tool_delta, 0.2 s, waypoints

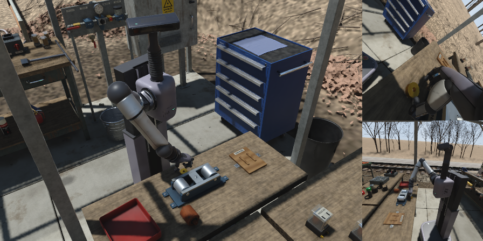R -31 981 960, 0 100 -1, 85 1 52, 30, tips 13 10 91, 13 68 91, 5 36 62, -8 34 55. Base. Camera 1870, -3 59 81, 100 4 0

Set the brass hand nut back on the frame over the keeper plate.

R500502514499500500499t500500500i500500500m500500499r500500500
